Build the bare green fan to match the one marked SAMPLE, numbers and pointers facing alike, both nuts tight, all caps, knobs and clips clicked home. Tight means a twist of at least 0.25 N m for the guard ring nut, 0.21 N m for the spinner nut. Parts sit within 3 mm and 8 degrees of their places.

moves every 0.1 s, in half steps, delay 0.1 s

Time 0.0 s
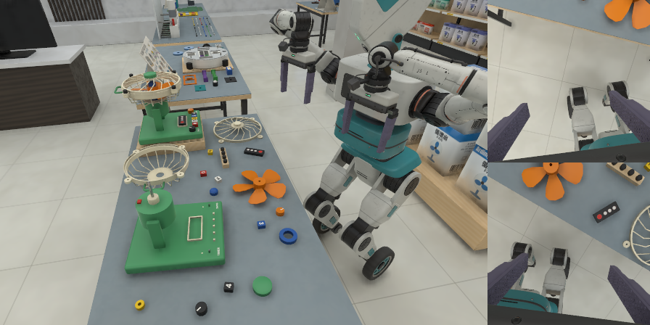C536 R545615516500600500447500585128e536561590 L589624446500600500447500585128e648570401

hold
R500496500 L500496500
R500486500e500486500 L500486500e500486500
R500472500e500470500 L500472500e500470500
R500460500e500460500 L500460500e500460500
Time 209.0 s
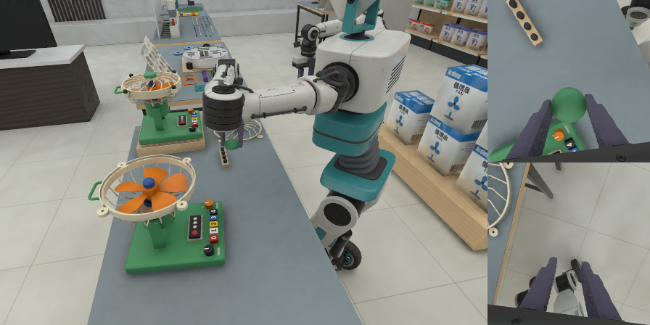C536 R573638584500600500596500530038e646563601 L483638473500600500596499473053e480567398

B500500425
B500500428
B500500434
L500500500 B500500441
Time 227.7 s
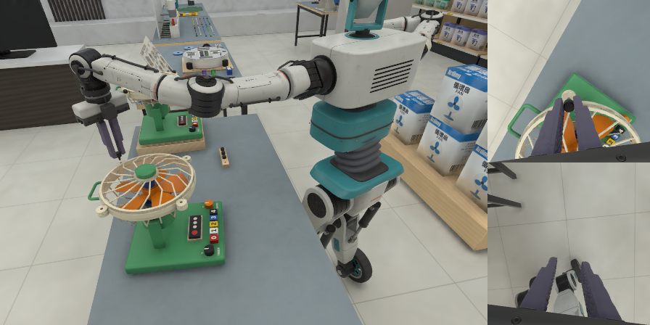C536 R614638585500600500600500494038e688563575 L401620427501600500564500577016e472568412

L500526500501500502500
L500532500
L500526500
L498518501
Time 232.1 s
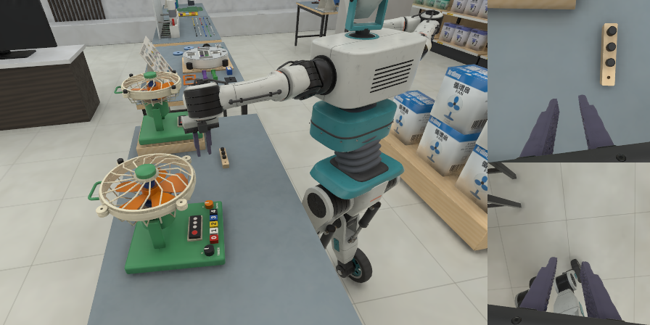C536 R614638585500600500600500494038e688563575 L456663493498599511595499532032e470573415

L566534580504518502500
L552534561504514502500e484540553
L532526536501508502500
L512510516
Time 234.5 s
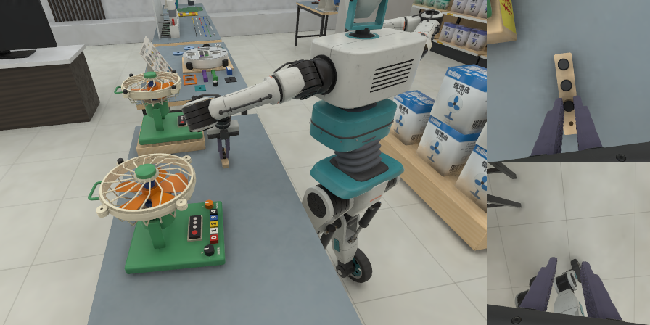C536 R614638585500600500600500494038e688563575 L471682512497599513598500521016e465590432

L498450497500498500500
L486426478500490500500
L473414456499480498500
L458412436498466494500
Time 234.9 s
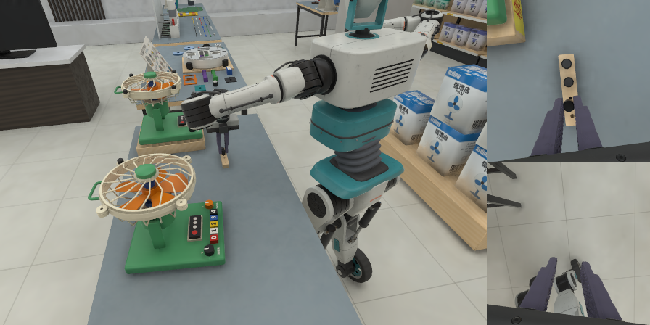C536 R614638585500600500600500494038e688563575 L470672510496599513597501524016e465585429

L449418421495456494500
L446422416496452495500
L448422415495452496500
L448422412495452496500e543460444
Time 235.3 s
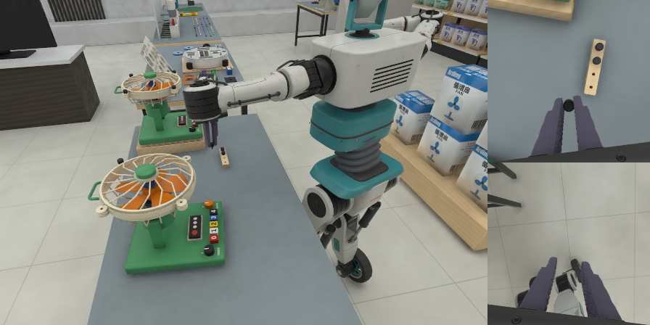C536 R614638585500600500600500494038e688563575 L458651491496599510583498556016e474568410

L448424412496452498500e545468447
L448424412496450498500e545472453
L450424411496450498500
L451424409496452498500
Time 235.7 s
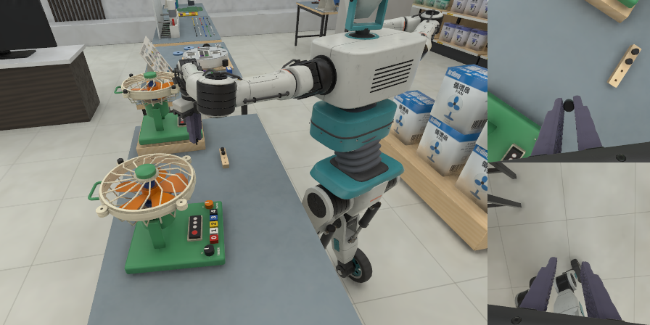C536 R614638585500600500600500494038e688563575 L447634472495600506556498583016e484561399

L450424408496452498500
L450424408496452501500
L452426407496452501500
L452432404496450501500
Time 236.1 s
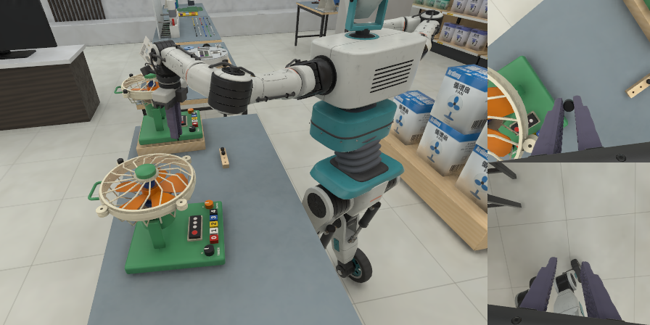C536 R614638585500600500600500494038e688563575 L436617451494600502522499597016e490557394

L451442399497450502500e512490493
L449456393497452502500
L449468386497452502500
L448480382495450504500
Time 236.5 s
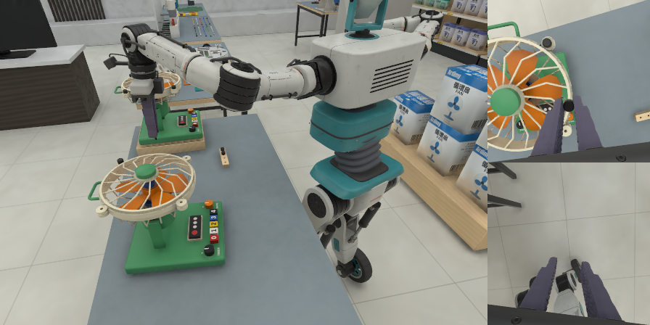C536 R614638585500600500600500494038e688563575 L427606432494600499489500599016e492555393

L450490381496450505500
L452498379495452506500
L453504378495452506500
L453512378495452506500
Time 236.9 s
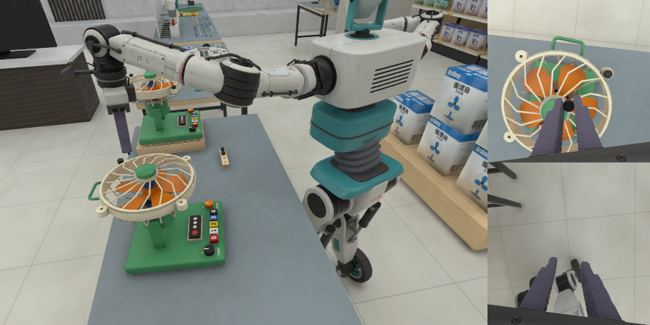C536 R614638585500600500600500494038e688563575 L415603402493600494449501586016e491554395

L457520383496454505500
L465538404496464505500
L475554432494474505500
L484550465495488504500
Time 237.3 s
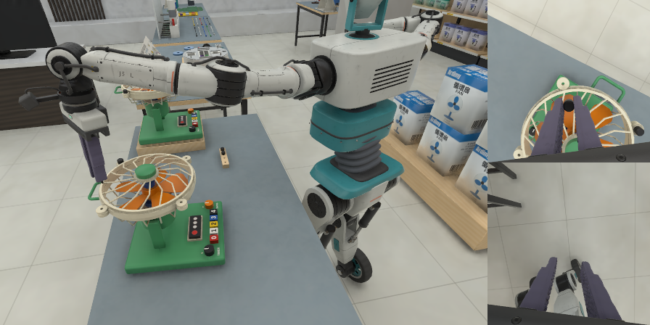C536 R614638585500600500600500494038e688563575 L407609380493599492425500566016e484558400

L493536490
L498520501498500501500
hold
hold
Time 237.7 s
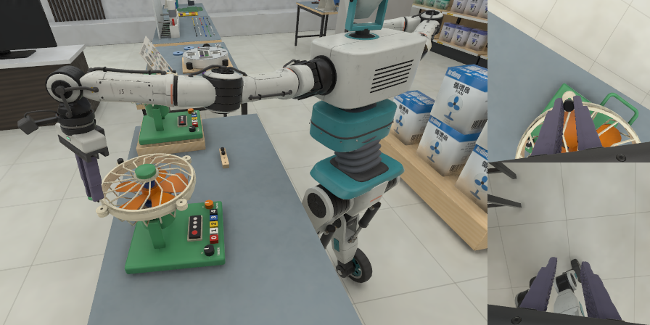C536 R614638585500600500600500494038e688563575 L406616377492599490423500563016e484560399

hold
L498514501
L498528501
L498528501
